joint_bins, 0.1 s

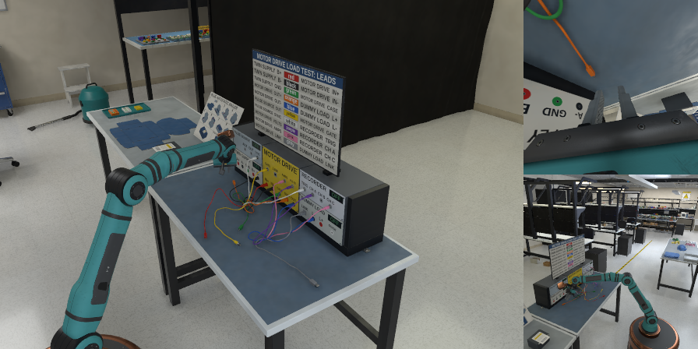R joints -15 28 71 27 57 -53, 969 341 92, 30 48 -82, -85 53 0, 26. Camera -125 -1305 1070, 56 69 -46, 77 -64 -2

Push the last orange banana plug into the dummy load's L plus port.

128 128 128 128 128 128 60
